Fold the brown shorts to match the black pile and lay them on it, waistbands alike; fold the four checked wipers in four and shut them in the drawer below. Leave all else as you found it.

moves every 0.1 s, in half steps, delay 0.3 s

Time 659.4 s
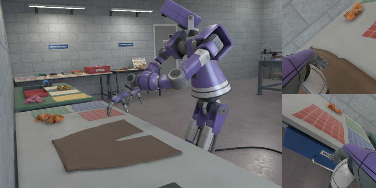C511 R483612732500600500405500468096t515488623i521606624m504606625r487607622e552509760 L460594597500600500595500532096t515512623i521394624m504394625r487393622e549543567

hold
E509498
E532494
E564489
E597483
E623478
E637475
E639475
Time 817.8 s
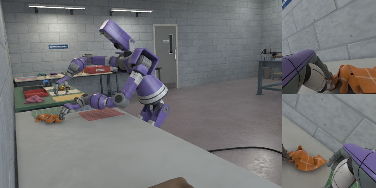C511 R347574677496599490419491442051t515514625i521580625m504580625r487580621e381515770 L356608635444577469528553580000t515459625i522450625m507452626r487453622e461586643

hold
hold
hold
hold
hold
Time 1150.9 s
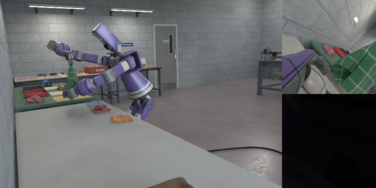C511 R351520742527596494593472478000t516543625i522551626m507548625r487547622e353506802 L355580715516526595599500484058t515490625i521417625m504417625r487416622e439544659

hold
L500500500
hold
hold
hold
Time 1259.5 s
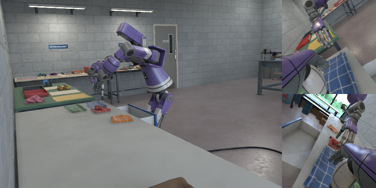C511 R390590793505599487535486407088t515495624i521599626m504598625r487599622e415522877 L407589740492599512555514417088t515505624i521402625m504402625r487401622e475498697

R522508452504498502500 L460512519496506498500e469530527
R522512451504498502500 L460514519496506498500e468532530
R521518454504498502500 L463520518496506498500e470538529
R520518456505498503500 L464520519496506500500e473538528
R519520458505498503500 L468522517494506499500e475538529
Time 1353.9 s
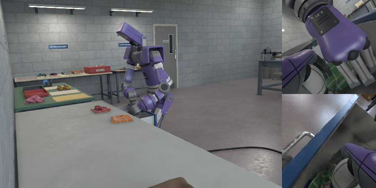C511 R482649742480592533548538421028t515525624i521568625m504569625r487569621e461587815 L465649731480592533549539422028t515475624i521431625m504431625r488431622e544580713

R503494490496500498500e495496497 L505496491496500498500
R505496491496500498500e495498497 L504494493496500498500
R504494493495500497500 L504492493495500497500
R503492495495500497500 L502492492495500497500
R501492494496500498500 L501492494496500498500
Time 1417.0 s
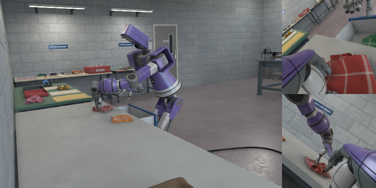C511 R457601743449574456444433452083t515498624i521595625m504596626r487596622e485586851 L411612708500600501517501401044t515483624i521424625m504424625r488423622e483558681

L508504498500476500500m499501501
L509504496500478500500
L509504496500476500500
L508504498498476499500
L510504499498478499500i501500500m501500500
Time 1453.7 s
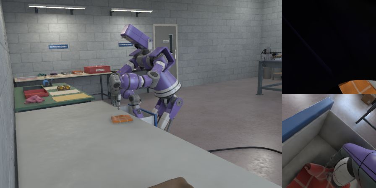C511 R488652709480593530552536423000t513549620i523556626m504560626r487551622e442563763 L456595642500600505516505401046t515484624i521423626m504422625r488422622e518552652

hold
hold
hold
hold
Rt505515493i497484493m500491496r500503500
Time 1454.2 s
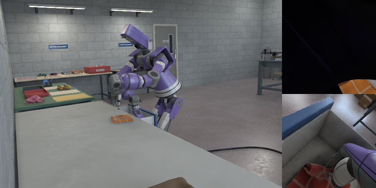C511 R489653709482595527553533422000t513549620i523556626m504560626r487551622e442564765 L456595642500600505516505401046t515484624i521423626m504422625r488422622e517551652

Rt503498500i497496497m500497497r500508500
Rt502485504i498505500m500502499r501508499
Rt503482504i498506500m500503499r500509500
Rt503483503i499506500m500504500
Rt501493501i500503500m500502500
Rt500499500r500501500
Rt499502500i500499500
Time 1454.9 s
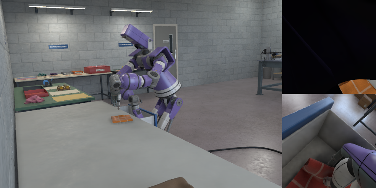C511 R489653709482595527553533422016t515531624i521562625m504562625r487562621e442564765 L456595642500600505516505401046t515484624i521423626m504422625r488422622e517551652

Ri500499500
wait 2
R500500500498500499500
R501500498496500495500e498510512
R504498497494500494500e497516521
R505498496490500492500e497518526
R505498496488500493500
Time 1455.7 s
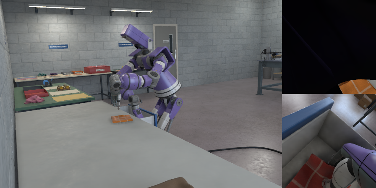C511 R489653709482595526553532421017t515531624i521562625m504563625r487563621e442565766 L456595642500600505516505401046t515484624i521423626m504422625r488422622e517551652

R505498496486500492500
R506496494485500490500
R506496494487502491500
R506496494487502491500
R507496495489500492500
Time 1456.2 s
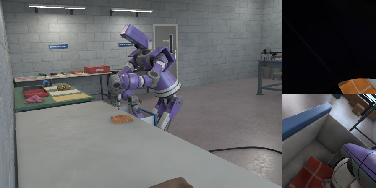C511 R490652707489598516555519419017t515531624i521562625m504563625r487563621e440569773 L456595642500600505516505401046t515484624i521423626m504422625r488422622e517551652

R507496495489500494500
R505494496489500494500
R505494496490500492500
R506494497490500492500
R506492497490500492500
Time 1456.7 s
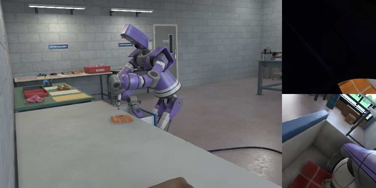C511 R492651705497600505555506417017t515531624i521562625m504563625r487563621e439571777 L456595642500600505516505401046t515484624i521423626m504422625r488422622e517551652

R504490497489500494500
R501490498491500495500t500499500i500501500m500501500r500501500
R500490500493500496500
R499490502
R499490502498502499500
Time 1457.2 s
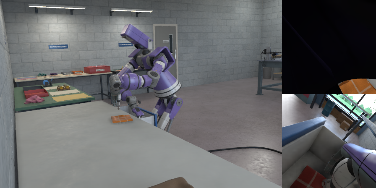C511 R494649704503600496555495417017t515531624i521562625m504563625r487563621e439572781 L456595642500600505516505401046t515484624i521423626m504422625r488422622e517551652

R498488499t500499500i500501500r500501500
R500488500499500497500
R497490501
R497490501498502499500
R500488500
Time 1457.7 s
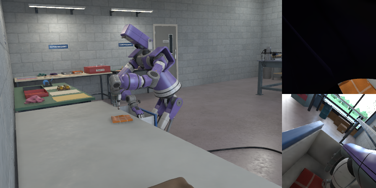C511 R494646704505600493555491417019t515529624i521564625m504564625r487564621e437572783 L456595642500600505516505401046t515484624i521423626m504422625r488422622e517551652

R499488502t500499500i500501500m500501500r500501500
R497490501498500499500
R497490501
R497488501498502499500i500501500m500501500r500501500
R497488501
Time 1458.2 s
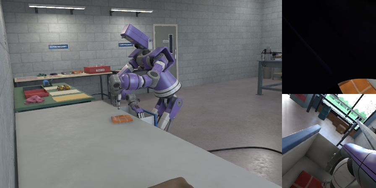C511 R493643704505599492554490416021t515529624i521565625m504565625r487565621e436571785 L456595642500600505516505401046t515484624i521423626m504422625r488422622e517551652

R499490502
R496490503498502499500
R496490503t500499500i500501500m500501500r500501500
R496490503
R496490503
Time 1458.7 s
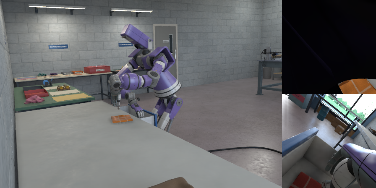C511 R493640704506599490553488416022t515528624i521566625m504566625r487566622e435571787 L456595642500600505516505401046t515484624i521423626m504422625r488422622e517551652

R495490504498502499500
R495490504t501499500i500501500m500501500r500501500
R495490504
R495490504498502499500
R495492504
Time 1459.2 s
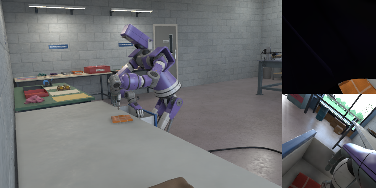C511 R492637705507599489551487415024t514527624i521567626m504567625r487567622e434570789 L456595642500600505516505401046t515484624i521423626m504422625r488422622e517551652

R495492504t500499500m500501500
R495490504
R495490504498502499500
R495492504
R495492504t500499500i500501500m500501500r500501500
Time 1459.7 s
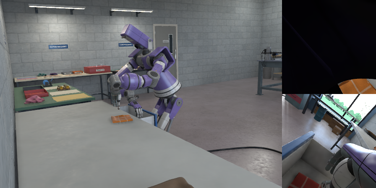C511 R490634706507599488551486415027t515526624i521568626m504568625r487568622e433569791 L456595642500600505516505401046t515484624i521423626m504422625r488422622e517551652

R494492506498502499500
R494492506
R494492506
R494492506t500499500i500501500r500501500
R494492506498502499500
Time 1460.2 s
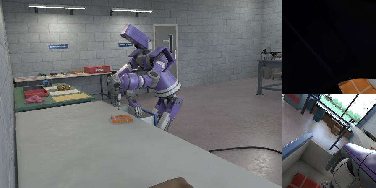C511 R489632708508599486549484414029t515525624i521568626m504569625r487569622e432569794 L456595642500600505516505401046t515484624i521423626m504422625r488422622e517551652

R494492506
R494494506t500499500m500501500
R493494505
R493494505499502497500
R495494504
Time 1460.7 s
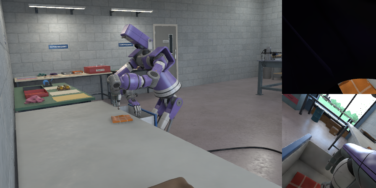C511 R487630709508599485548483414030t515524624i521569626m504569625r487570622e431568797 L456595642500600505516505401046t515484624i521423626m504422625r488422622e517551652

R499498502500500500500
hold
hold
R496492507496506498500t500499500i500501500m500501500r500501500 L501500498500508500500e496490498
R491486513494512499500t500498500i500503500m500502500r500503500 L503502499497514501500e492486493
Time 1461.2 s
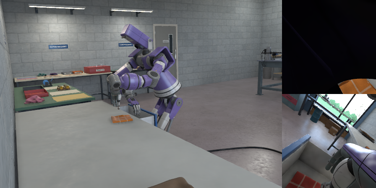C511 R486629710509598485547483414031t515524624i521569626m504570625r487570622e430567798 L456595642500600505516505401046t515484624i521423626m504422625r488422622e517551652

R484480521491518500500t500498500 L504500497497520501500
R480474523488524498500t500498500m500502500 L502502496500526500500t500499500r500501500e477480501
R478472527486528497500t500497500i500502500m500502500r500502500 L502504496500530500500
R476472530485530499500 L505506496497532501500m500501500e472478501
R476472530485530499500t500497500i500503500m500503500r500503500 L505506496497532501500
